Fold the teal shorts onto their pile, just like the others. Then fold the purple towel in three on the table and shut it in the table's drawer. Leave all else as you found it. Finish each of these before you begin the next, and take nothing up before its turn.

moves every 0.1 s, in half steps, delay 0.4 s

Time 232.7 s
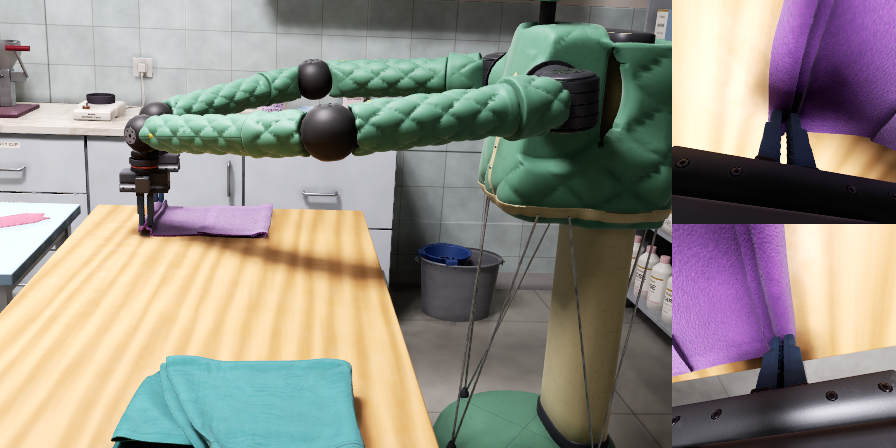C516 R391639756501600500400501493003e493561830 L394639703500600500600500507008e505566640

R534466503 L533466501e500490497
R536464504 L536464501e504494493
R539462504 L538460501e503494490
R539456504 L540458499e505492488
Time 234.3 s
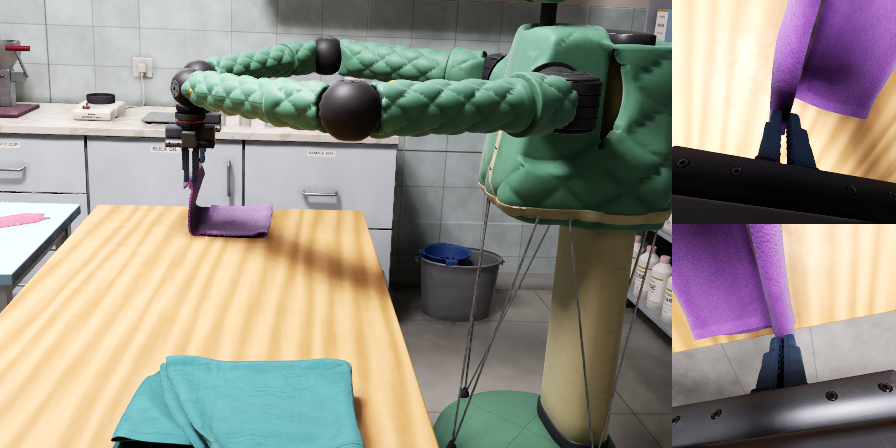C516 R418611758500600500400500493003e501546854 L422611704499600500600501507008e514552617

R520514501e497508495 L520516501
R521518502 L521518500
R524522502 L526520501
R527520502 L528520500
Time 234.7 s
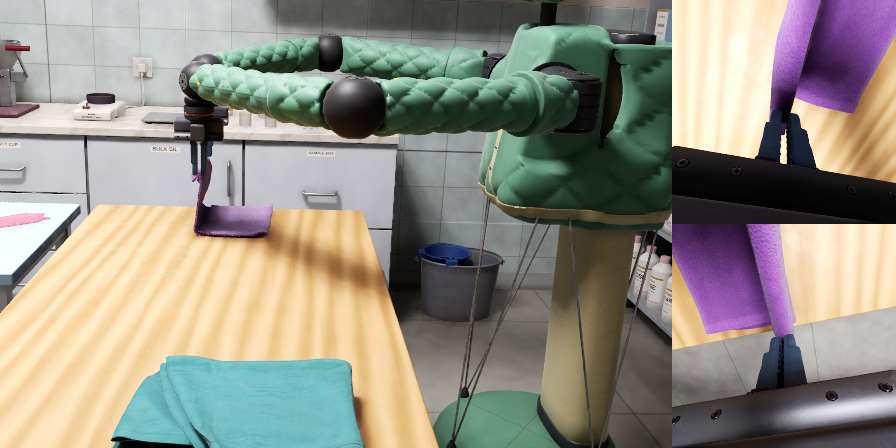C516 R423608759500600500400500493003e502544858 L427608705499600500600501507008e516550614

R530522502 L530524502
R533524501 L531526500
R533526501 L533526501
R531528503 L533526501
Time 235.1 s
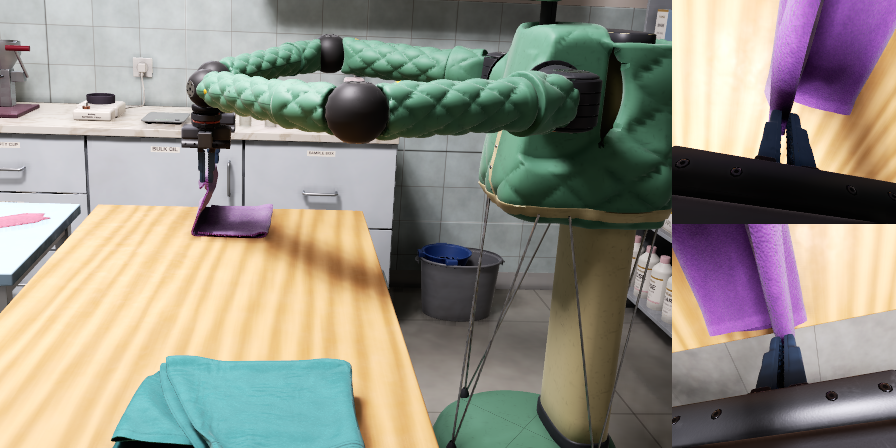C516 R427613759500600500400500493003e503545860 L431613705499600500600501507008e517552612

R533528504 L534528503
R534528503e500518503 L536530501e501518498
R536528501e500514500 L536530501
R533528501 L533528501
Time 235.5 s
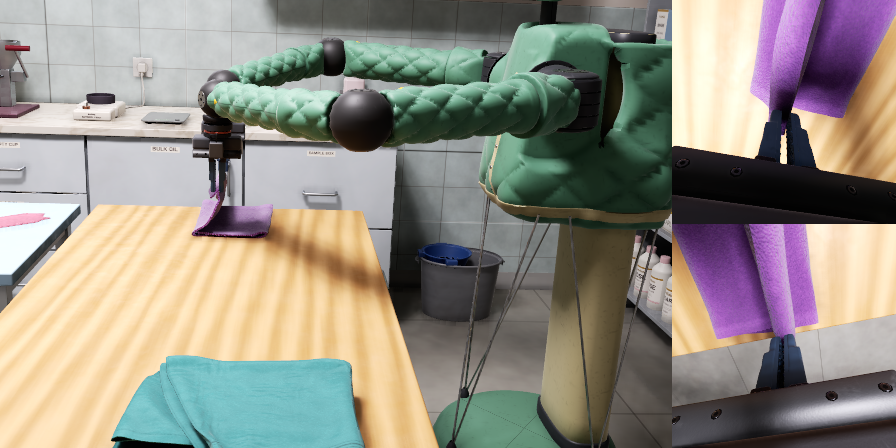C516 R434619759500600500400500493003e505547863 L437618706499600500600501507008e519555608

R533528501 L533528501
R533526501 L533526501
R533526501 L533526501
R531526503 L533526501
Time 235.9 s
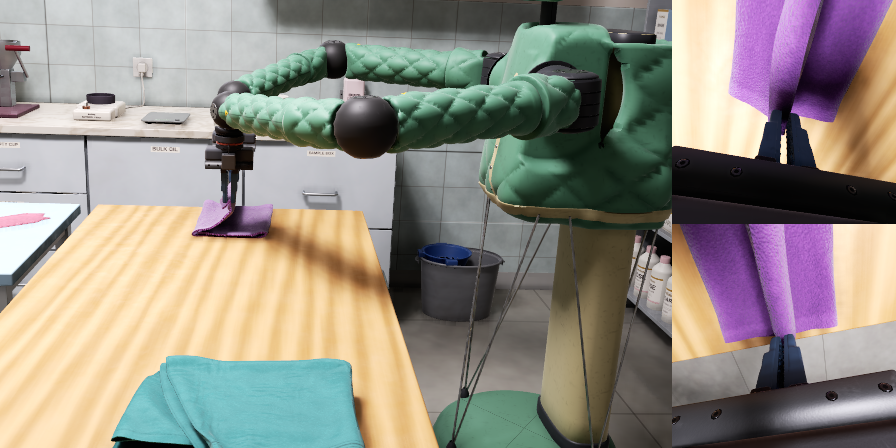C516 R441625760500600500400500493003e506549866 L444625706499600500600501507008e521558606

R529522503 L528522500e499516504
R527520502 L528522500e498514506
R526520501 L526520501e499516504
R524520502 L524520499e499520504
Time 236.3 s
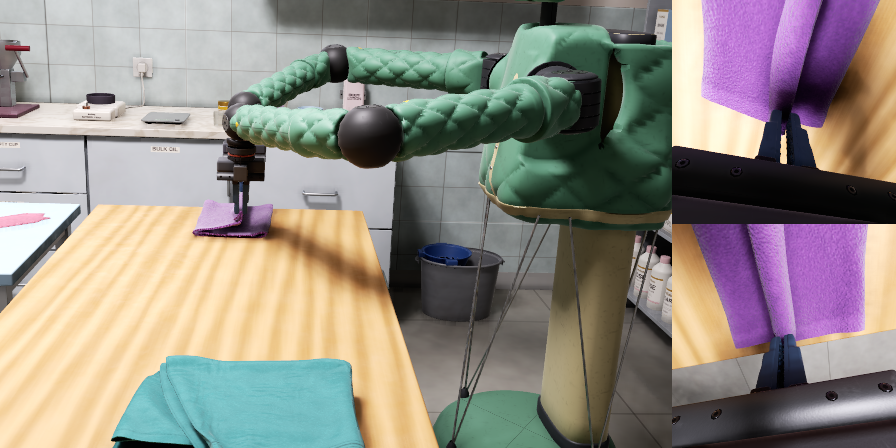C516 R447632760500600500400500493003e508553869 L451632707499600500600501507008e523562603

R521514502 L520514501e498516506
R517512501 L517512501e496514507
R510506501 L513504500
R506500500
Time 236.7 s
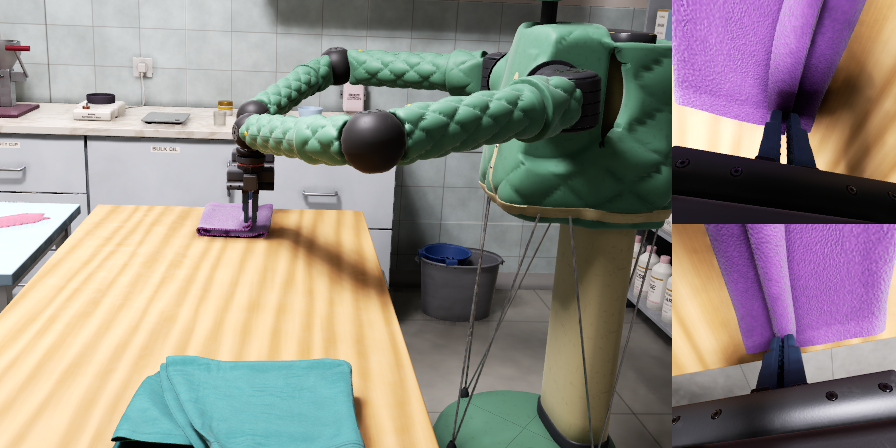C516 R453637761500600500400500493003e509555871 L457637707500600500600500507008e524564601

hold
L501498498
R503498500500500500512 L501498498498500499507
R504498501 L503498500
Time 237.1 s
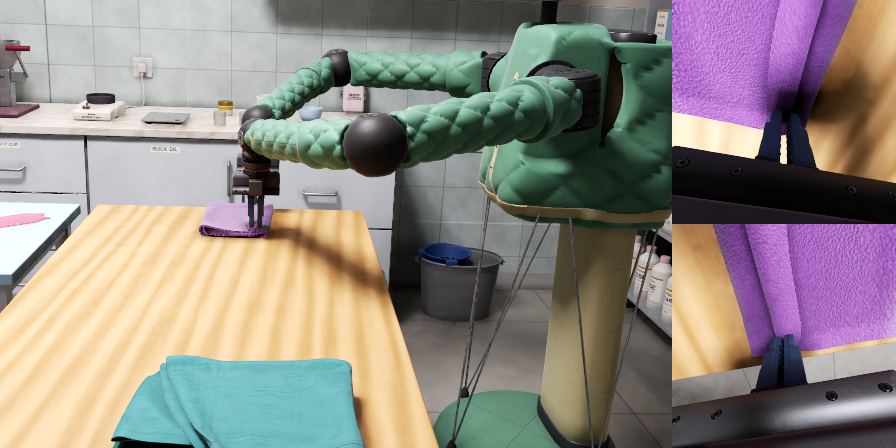C516 R456639761500600500400500493003e510556872 L459639707499600500600500507008e525565600

R507498501500500500518 L507496501500500500513
R508498499 L510496501
R508496499500500500505 L510496501500500500505
R508496499 L508498499
R508496499 L508498499
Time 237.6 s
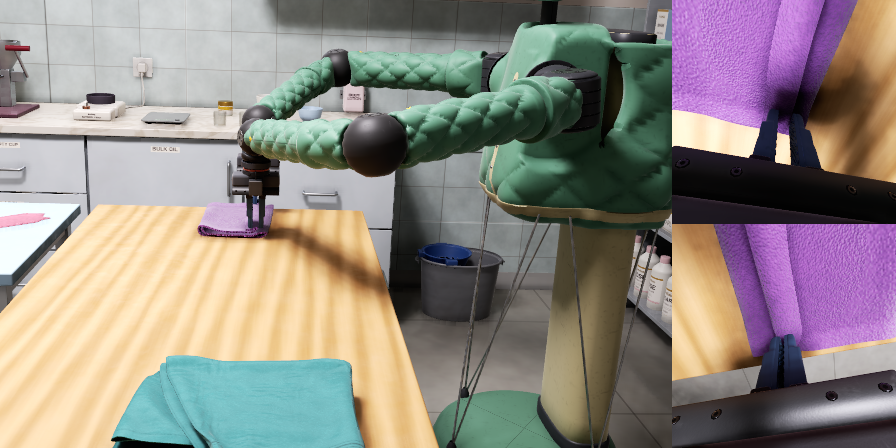C516 R456639761500600500400500493007e510556872 L459640707500600500600500507015e525565601

R510498501 L510498501
R514498502 L514496502
R519498503 L517496501
R523496501 L523498501
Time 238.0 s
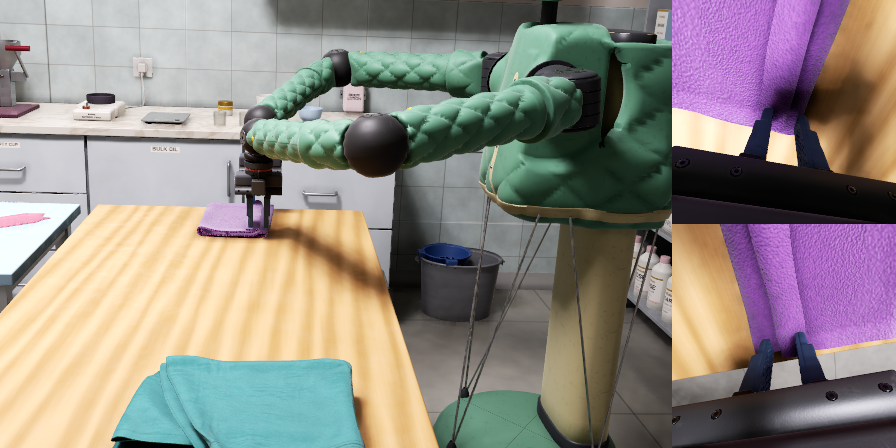C516 R457639761500600500400500493026e510556873 L461639707500600500600500507026e525565600

R524496502 L524498502
R526498501 L526498501
R526500501 L526498501
R527500502e500504500 L526498501
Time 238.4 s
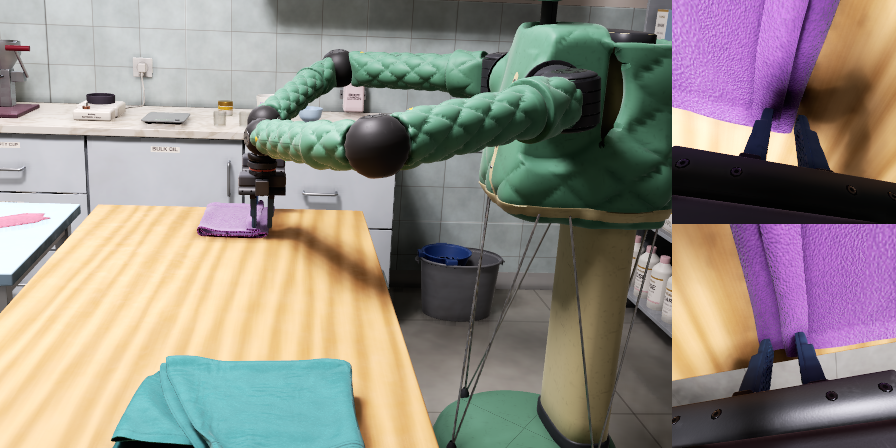C516 R460640761500600500400500493026e511557874 L464639707500600500600500507026e526565599

R527498502e500502500 L526498501
R526496501e500504500 L526498501
R523496501e500506500 L524498502
R523496501e500506500 L524498502
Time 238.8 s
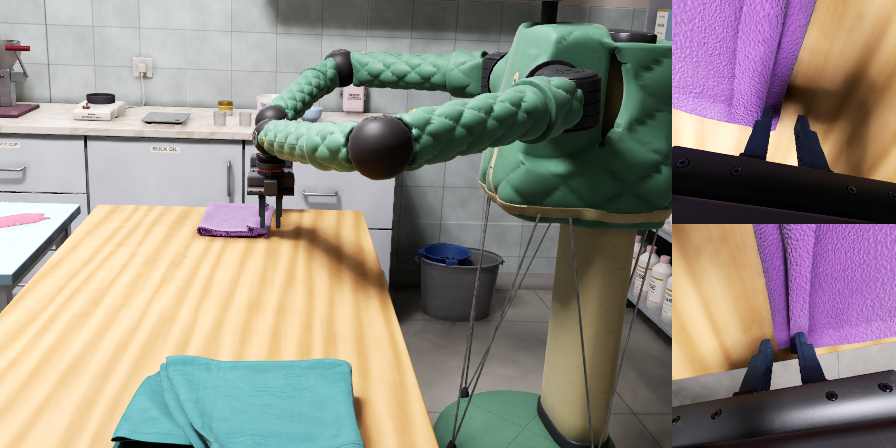C516 R465640762500600500400500493026e512557876 L469640708500600500600500507026e527566597

R520498501e498506496 L520498501
R516496500 L516496500500500500503
R516484500 L516484500500500500503
R518472500500500500503 L517472501500500500504
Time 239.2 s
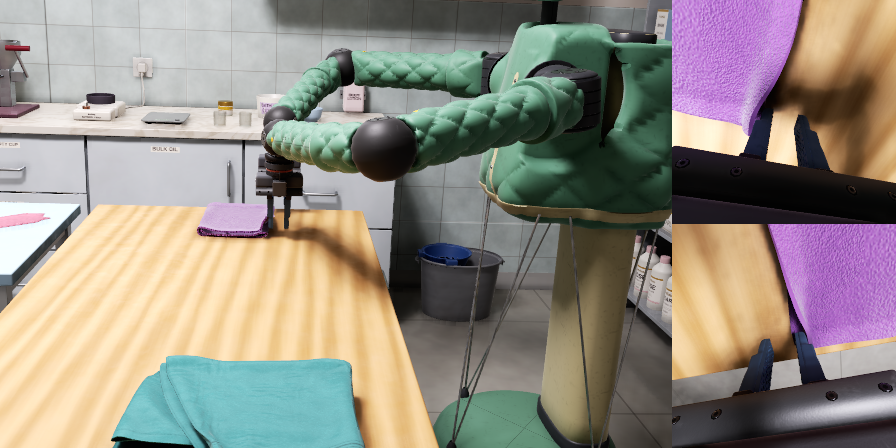C516 R470640762500600500400500493026e513556878 L474640708500600500600500507026e529566596

R518456500 L518456500
R520450501500500500505 L521450500
R523450501 L523448501e498478499
R523452501e502480501 L521450502500500500503e498478499
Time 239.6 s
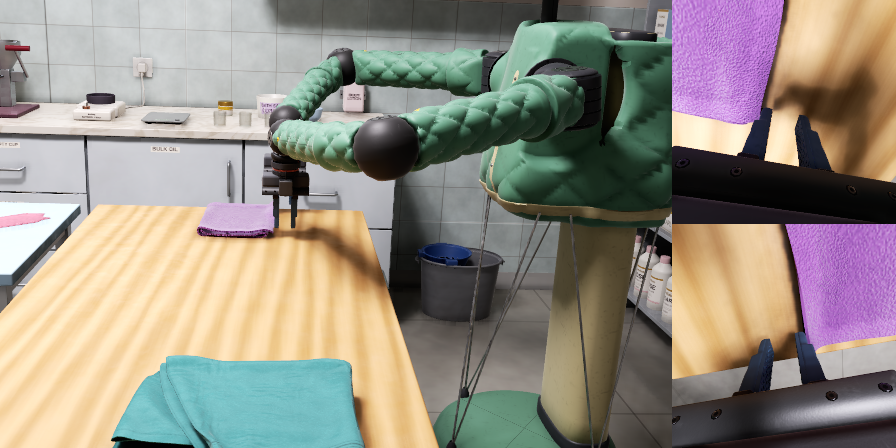C516 R473639762500600500400500493026e514556879 L477639708500600500600500507028e530565595

R520456501e500478500 L519456503e498482499
R514462499 L514464502
R508478499 L510480501
L504490498
